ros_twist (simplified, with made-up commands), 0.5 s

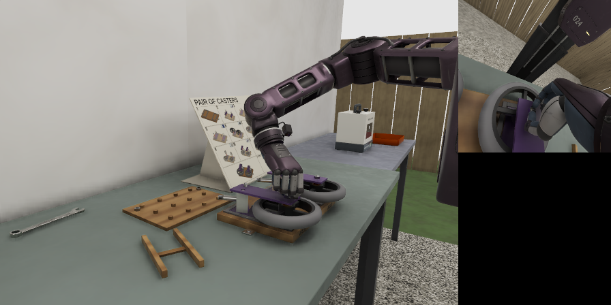R 412 -54 74, 0 0 -100, -97 23 0, 3, tips 14 26 90, 15 47 92, 5 36 61, -8 34 54, -18 33 49. Base. Camera 18 457 307, 73 -65 -21, -66 -75 1

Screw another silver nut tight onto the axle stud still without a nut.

twist: {linear: {x: 0.007, y: 0.000, z: 0.000}, angular: {x: 0.00, y: -0.01, z: -1.98}}
gripper: {position: 0.000}
thumb: {thumb_x: 0.002, thumb_y: 0.006, thumb_z: -0.003}
index: {index_x: 0.002, index_y: -0.005, index_z: -0.002}
middle: {middle_x: 0.000, middle_y: 0.000, middle_z: -0.008}
ring: {ring_x: 0.000, ring_y: 0.000, ring_z: -0.005}
little: {little_x: -0.001, little_y: 0.000, little_z: -0.003}
cmd_vel: {linear: {x: 0.000, y: 0.000}, angular: {z: 0.000}}
